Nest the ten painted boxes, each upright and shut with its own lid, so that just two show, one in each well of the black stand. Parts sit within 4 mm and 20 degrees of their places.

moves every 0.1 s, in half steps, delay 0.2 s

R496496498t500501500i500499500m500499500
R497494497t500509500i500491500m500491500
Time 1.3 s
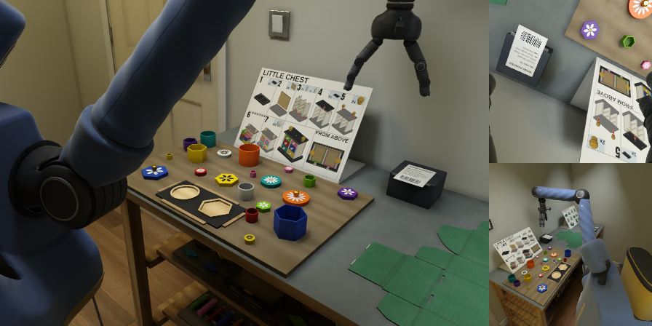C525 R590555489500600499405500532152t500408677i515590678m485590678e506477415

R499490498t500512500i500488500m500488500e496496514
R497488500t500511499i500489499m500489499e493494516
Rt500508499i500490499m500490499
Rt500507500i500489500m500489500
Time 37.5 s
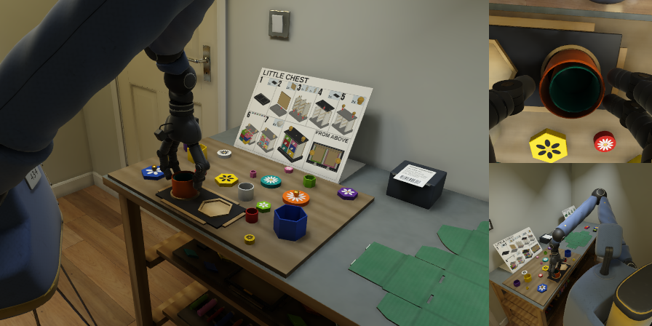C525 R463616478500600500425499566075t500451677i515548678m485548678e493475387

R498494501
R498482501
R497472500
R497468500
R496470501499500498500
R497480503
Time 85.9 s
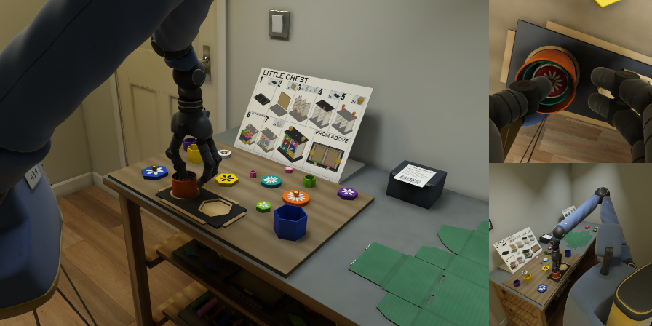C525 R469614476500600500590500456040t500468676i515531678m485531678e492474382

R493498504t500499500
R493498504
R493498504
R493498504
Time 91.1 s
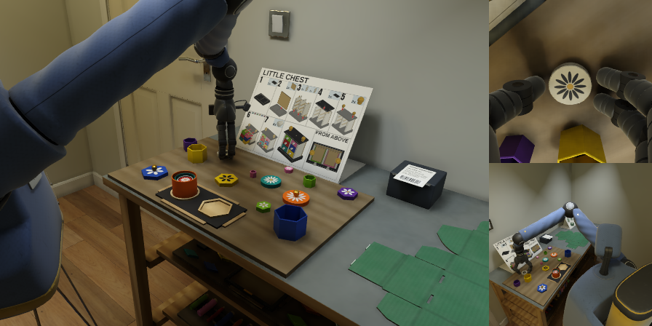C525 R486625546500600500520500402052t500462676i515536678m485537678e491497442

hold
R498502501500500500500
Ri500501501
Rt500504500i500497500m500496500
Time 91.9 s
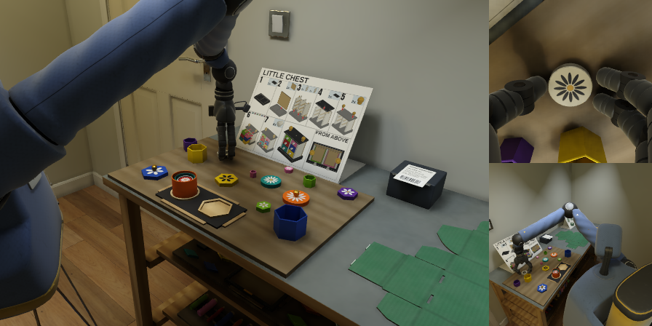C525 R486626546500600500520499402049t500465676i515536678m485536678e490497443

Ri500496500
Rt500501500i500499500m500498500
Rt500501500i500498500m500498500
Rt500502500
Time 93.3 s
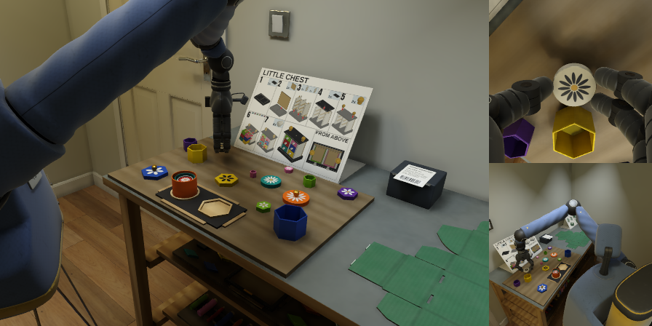C525 R484616539500600500507500400041t500470677i515534678m485534678e491492436

R461472408498540501500e522484425
R458476408498540501500e522490423
R457480406497540503500e523494424
R458482408497538503500e520496427
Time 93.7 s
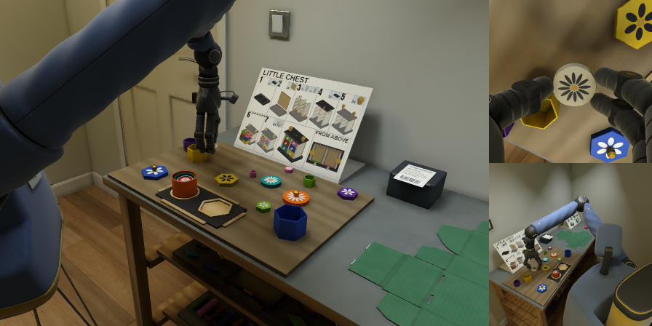C525 R476609520501600501478501402041t500470676i515534678m485534678e495488419

R458484405498538501500e516496425
R458488408498538501500
R461490418497536503500
R468496433497530503500
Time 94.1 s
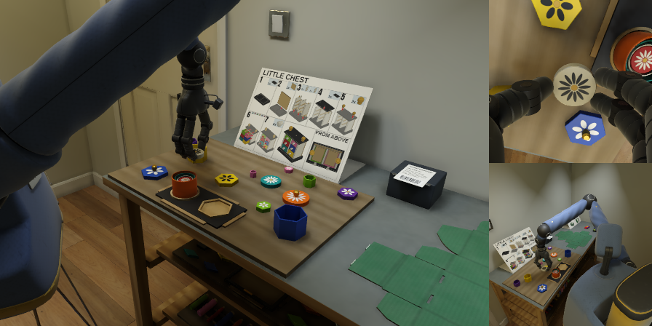C525 R467606500501600502451502413041t500470676i515534678m485534678e499486402

R477502449497520503500
R482508466497512503500
R489506483498506501500
hold
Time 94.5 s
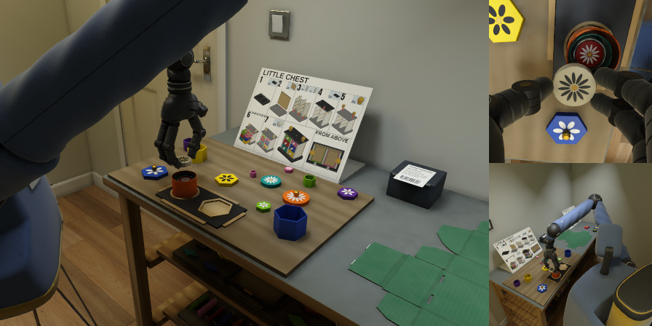C525 R461606487500600501436501423041t500470676i515534678m485534678e501486391

R498498501497500500500
R498498501
hold
R497500500
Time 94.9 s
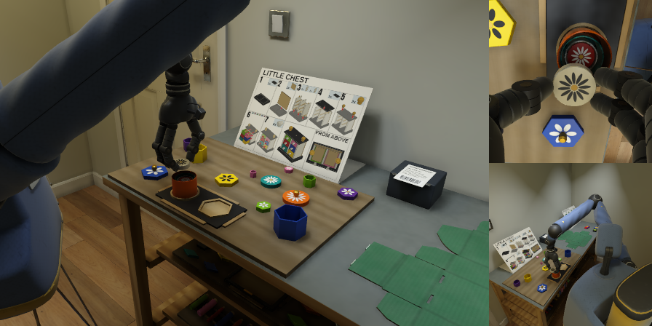C525 R461606486500600500434500425041t500470676i515534678m485534678e502487390

R504500492
R509502482
R509506477e506504469
R511508478
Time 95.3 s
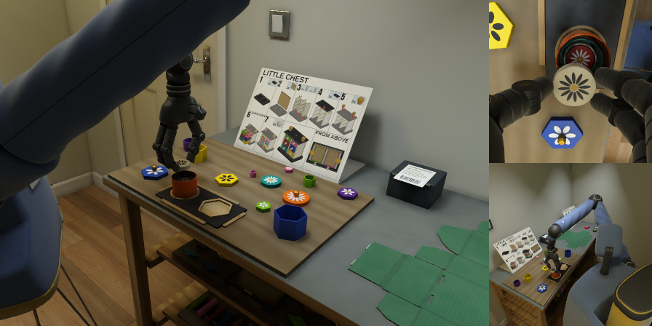C525 R462607484500600500434500425041t500470676i515534678m485534678e502487389

R507508486
R502510493
R499512498
R498510501
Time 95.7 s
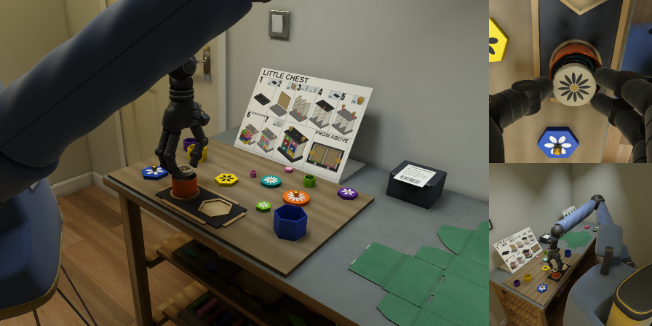C525 R464609480500600500434500425041t500470676i515534678m485534678e503488384

R498506501
hold
hold
Rt500498500i500503501m500503501
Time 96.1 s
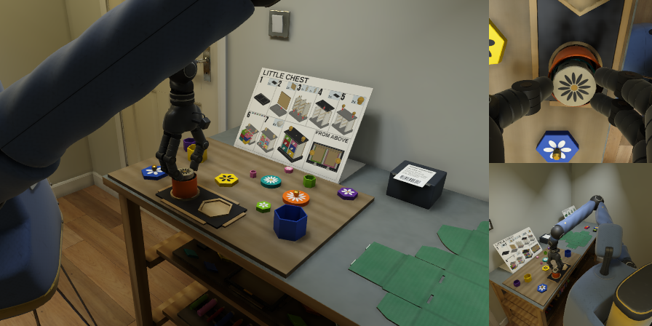C525 R464611480500600500434500425041t500470676i515534678m485533678e504489385

hold
Rt500498500
R497500500502500499500t500498500
Rt500498500i500503500m500503500
Rt500498500
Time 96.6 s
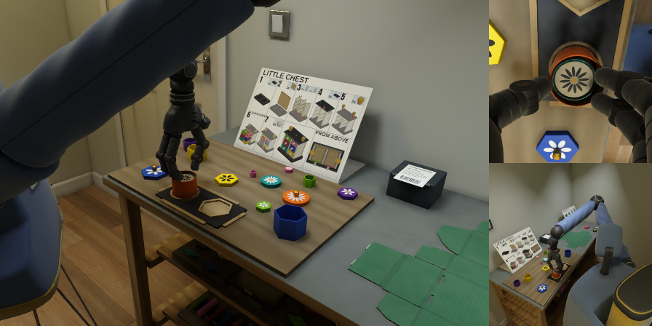C525 R464611480500600499434499425044t500468677i515535678m485534679e504489385

hold
hold
hold
R496496501t500498500i500502500m500502500
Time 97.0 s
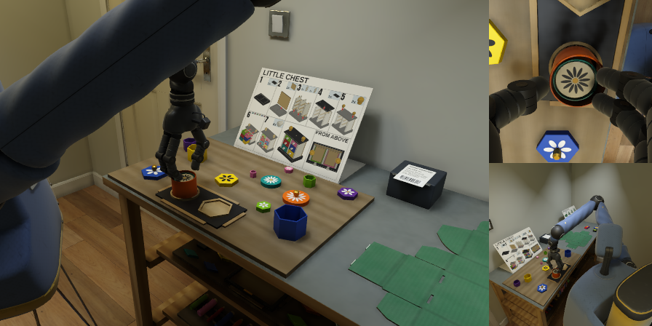C525 R464611480500600500434500425047t500466677i515536678m485536678e504489385

R496490501500498500500t500499500i500501500m500501500
R493490495500484500500t500499500i500499500m500498500
R490494490502468499500i500497500
R491498492502446499500e495492491
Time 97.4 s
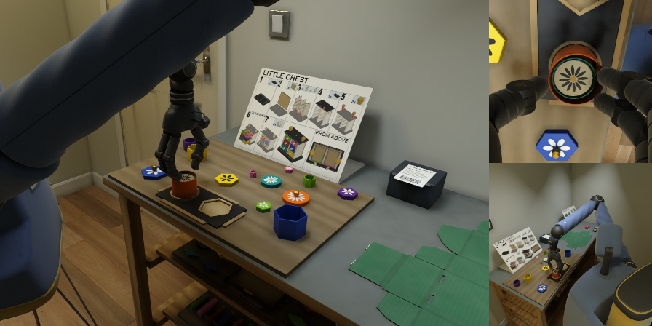C525 R464610480500600500436500423050t500465677i515537678m485537678e504489385

R495498497500426500500e493490495
R498498501499414498500
R498498501502408499500
R498498501502406499500e493492495
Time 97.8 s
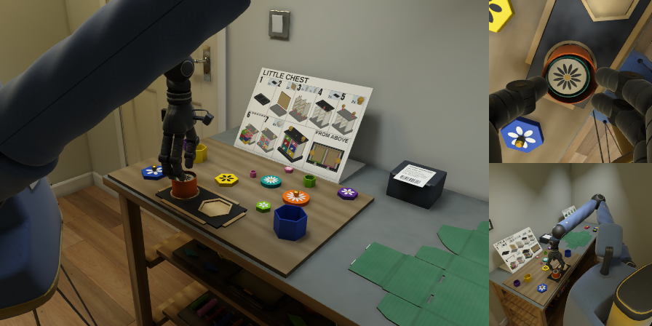C525 R462609478500600500475500403048t500465677i515535678m485535678e503487383

R497498500500404500500
R496496501499402498500
R497498503502402499500e493492498
R498498501502404499500
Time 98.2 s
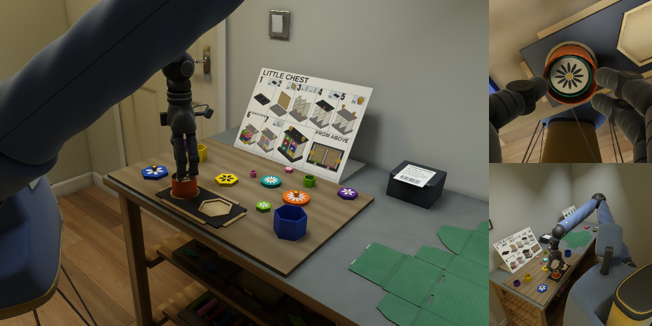C525 R462609478500600500544500410047t500465677i515535678m485535678e501485383

R498498501500404500500
R498498501500404500500e493490498
R498498501502404499500
R496498501502404499500
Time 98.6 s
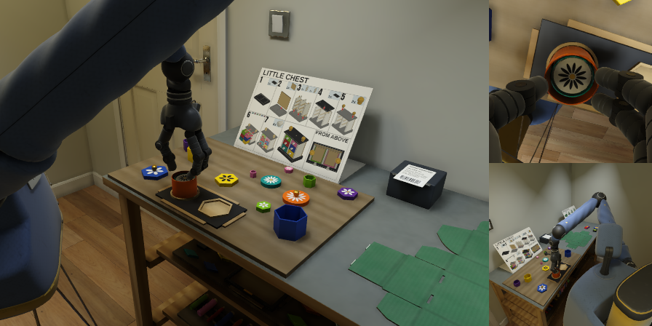C525 R462609479500600500592500461047t500465677i515535678m485535678e499483383

R497500500499412498500e494494499
R498498501499426498500
R498498501500450500500
R497498500500476500500
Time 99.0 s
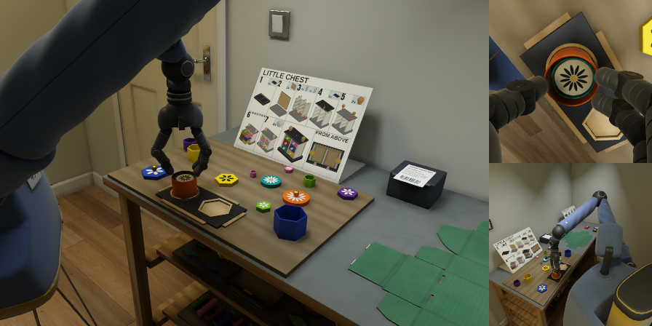C525 R463610478500600500596500527047t500465677i515535678m485535678e497480383

R497498500
hold
hold
R508498506
R517498512e502502499
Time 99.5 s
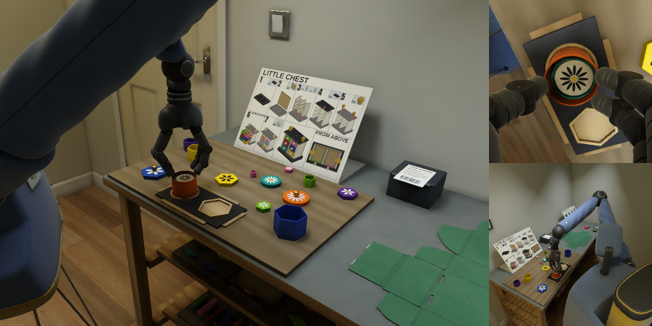C525 R462609478500600500591500542047t500465677i515535678m485535678e497480383

R521500513e503502500
R520500512
R512506508
R504512505
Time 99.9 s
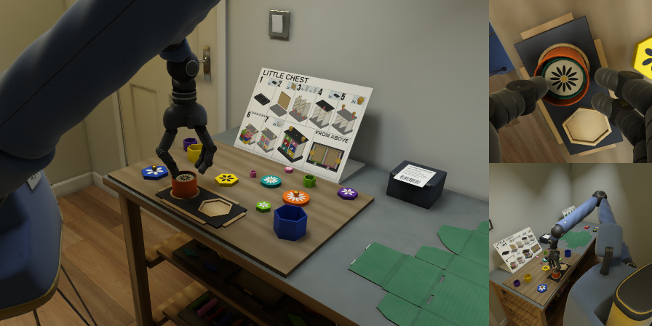C525 R466610480500600500591500542047t500465677i515535678m485535678e497480384

R498512501
R497508500
R496504501
hold
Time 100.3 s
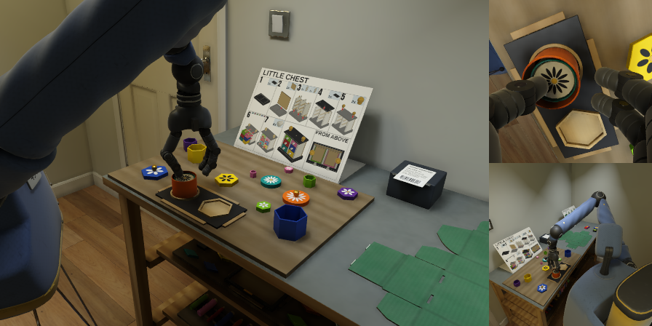C525 R468612481500600500591500542047t500465677i515535678m485535678e498481385

R496500501
R494498499
R493498498
R493498498
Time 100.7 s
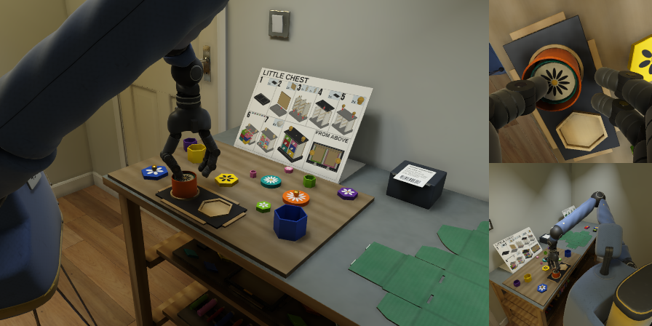C525 R467613481500600500591500542047t500465677i515535678m485535678e498482386

R493498498
R493498501
R494498499
hold
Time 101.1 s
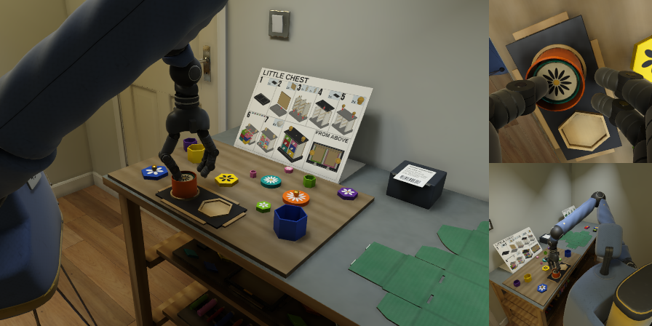C525 R466613480500600500591500542047t500465677i515535678m485535678e498482385

R498494501
R501490504
R503484503
R501482502
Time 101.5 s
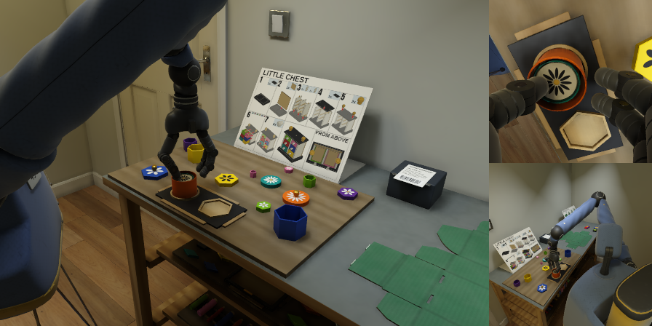C525 R466612480500600500591500542047t500465677i515535678m485535678e498481385

R492486496
R481494492
R477498491
R477498491
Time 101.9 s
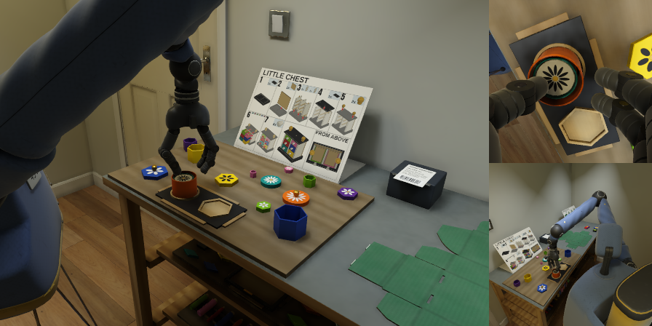C525 R466609480500600500591500542047t500465677i515535678m485535678e497480384

R485498494
hold
hold
hold
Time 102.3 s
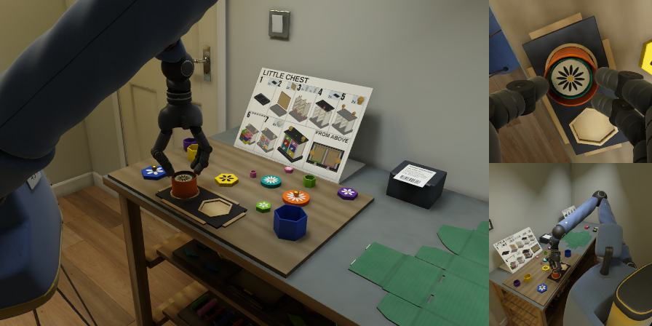C525 R462609478500600500591500542047t500465677i515535678m485535678e497480383

R500486503t500491500i500508500m500508500e495492491
R503478503e491488486
R512478505500508500500t500492500
R520486509500516500500
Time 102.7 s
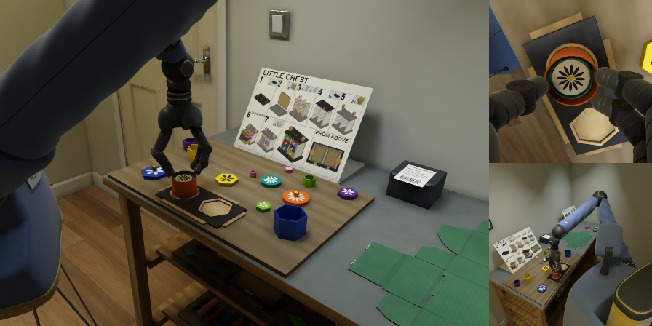C525 R463609478500600500591500542050t500463677i515536678m485536678e496479383

R530492511500522500500i500502500m500502500
R534496513500528500500
R538500515500534500500
R540504514500536500500
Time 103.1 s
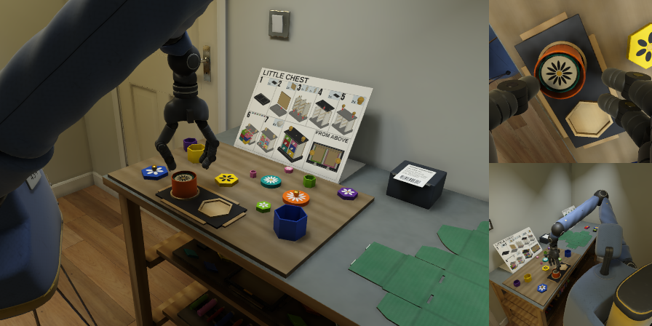C525 R467606480500600500595500533064t500456677i515542678m485542678e496479381

R543506514499536498500e511512504
R543506514500536497500e509512505
R540506517500538497500e512516505
R541508515500538500500e515520506
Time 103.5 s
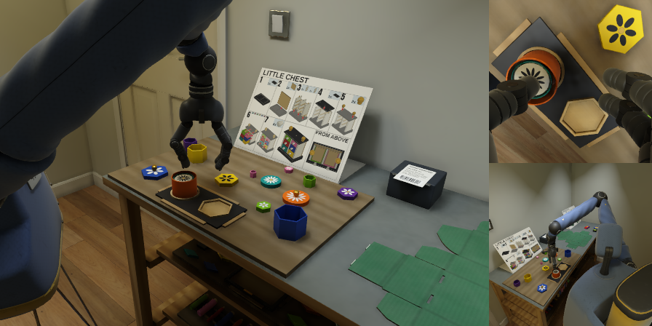C525 R476607483499600500600501507065t500456677i515543678m485543678e499482382

R541510515500536500500
R542508517502536499500
R541510515500538497500
R541510515499538498500
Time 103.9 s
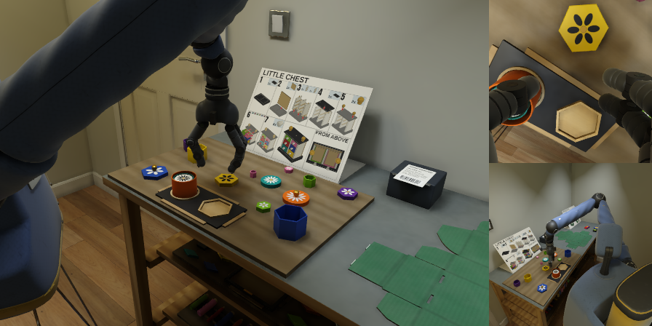C525 R486609486499600500598501480065t500456677i515543678m485543678e501485383

R541510515500536500500
R541510515500536500500
R541510515500538500500
R541510515500538497500e510518512
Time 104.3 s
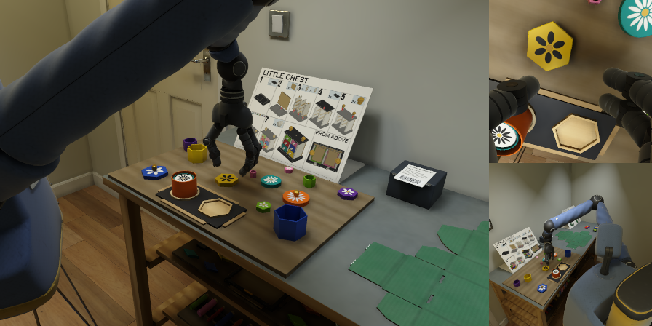C525 R495611489499600500589500454065t500456677i515543678m485543678e504490385

R541510515500536497500e510516512
R538510515500536500500e512520511
R541512515500536500500
R541512515500536497500
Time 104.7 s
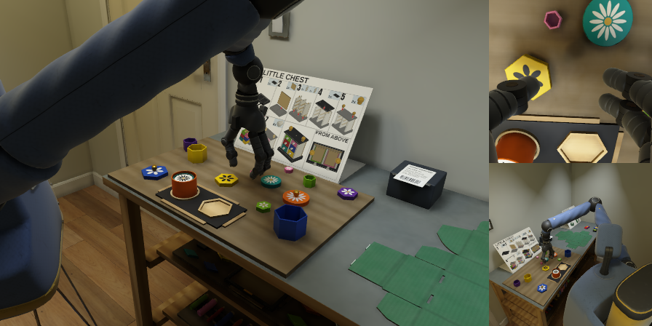C525 R504614492500600500572500431065t500456677i515543678m485543678e507493388

R541510515500538497500
R540510514500536500500
R536510512500532500500
R529508510500528500500
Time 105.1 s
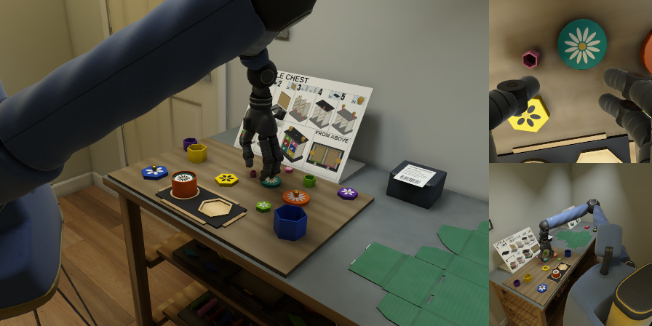C525 R514617495500600500550500414065t500456677i515543678m485543678e509498390

R523506509500520497500
R518504509500510497500
R509502505
R501498502500502500500
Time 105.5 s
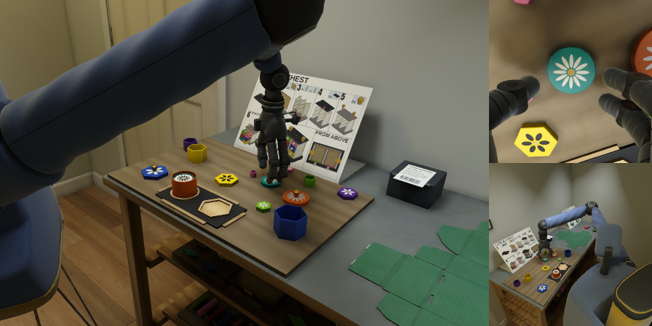C525 R521619497500600500532500405065t500456677i515543678m485543678e511502392

hold
hold
R496510501
R496522501
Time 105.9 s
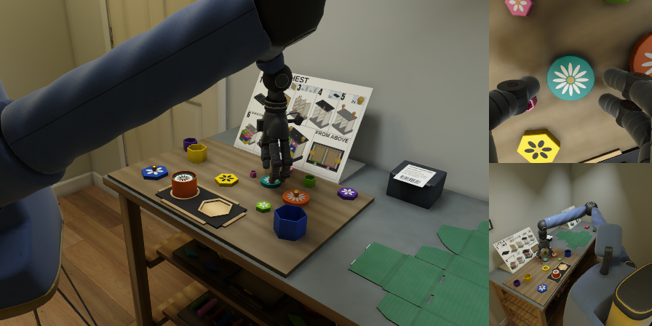C525 R522619498500600500530500404065t500456677i515543678m485543678e512503393

R497528503
R498522501
R497514500
R496508501
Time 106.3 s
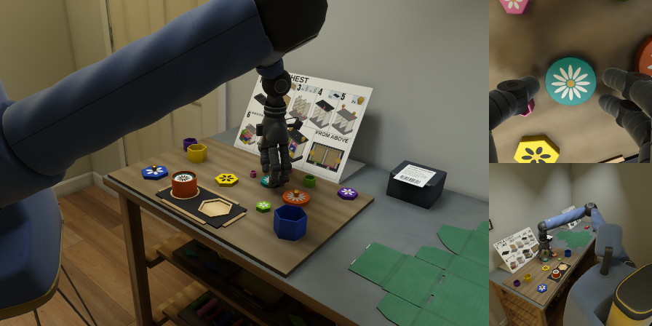C525 R522623498500600500530500405065t500456677i515543678m485543678e513505393

R497504503
hold
hold
Rt500505500i500495500m500495500
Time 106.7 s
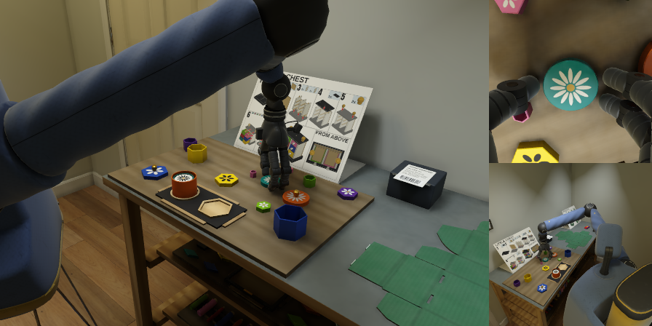C525 R522625498500600500530500405065t500456677i515543678m485543678e513506394

hold
Rt500505500
Rt500505500i500495500m500495500
Ri500495500m500495500
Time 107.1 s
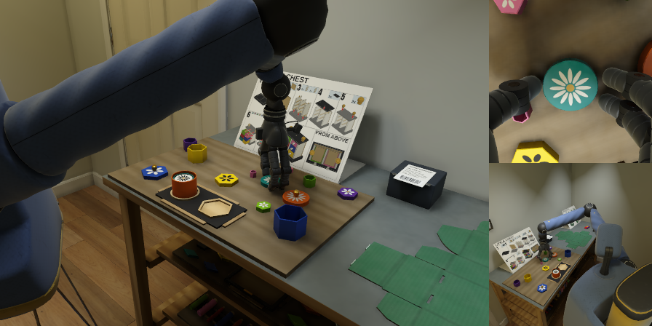C525 R522625498500600499530499405061t500459677i515542678m485542678e513506394

hold
Ri500495500m500495500
hold
hold
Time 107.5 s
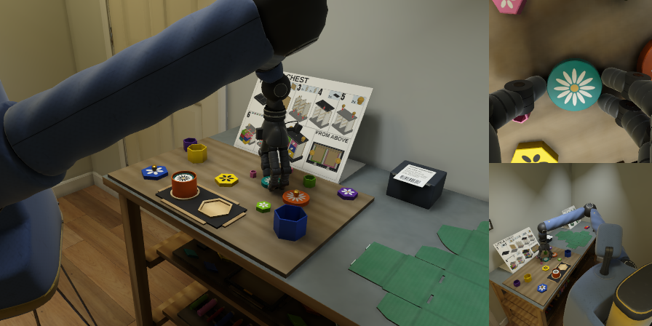C525 R522625497500600499530499404056t500463677i515542678m485542678e513506395

Rt500502500i500498500m500498500
Rt500503499
hold
R497502503i500497500m500497500
R497500503
R497494503t500501500
R496486501
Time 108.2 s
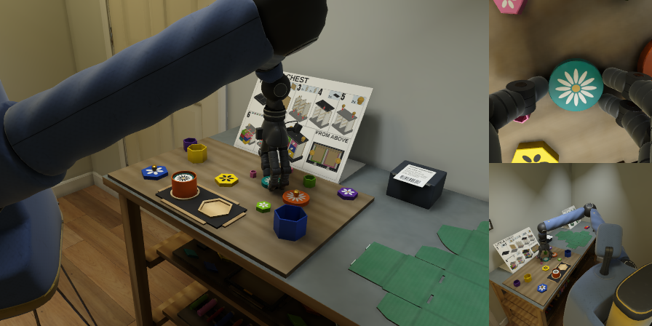C525 R522625498500600499530499404055t500465676i515543678m485543678e513506395

R492472499503502500500e494486489
R483458496500508500500t500502500
R465452492500516500500
R443454487500524500500
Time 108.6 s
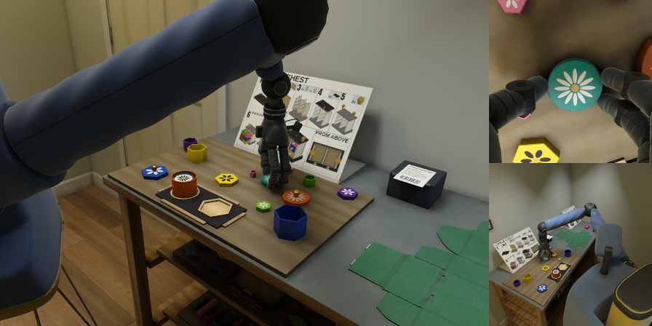C525 R522623498500600500529500404054t500465676i515541678m485541678e513504393

R424460480500530500500
R410464476500532500500e482466478
R403470473498532501500e472452482
R399474474498534501500e477464485
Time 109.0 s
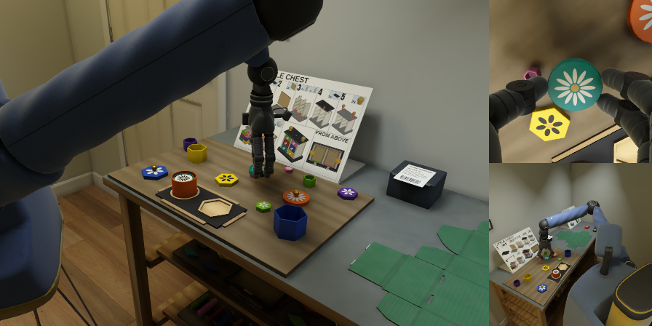C525 R511614495501600501513500401054t500465677i515541678m485541678e510500389

R399480474500534503500e490484485
R400482473500534503500e496492485
R399482472498534504500e495492491
R398484473498534504500e495494497
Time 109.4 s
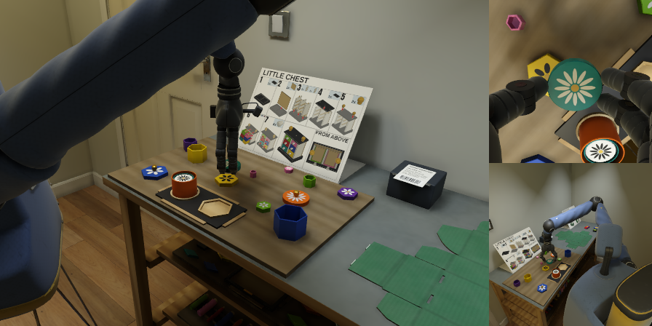C525 R490609489501600501488501401054t500465677i515541678m485541678e505491385

R403488476500532503500e496494501
R414494477498528501500
R432500483498520501500
R453508490500514503500
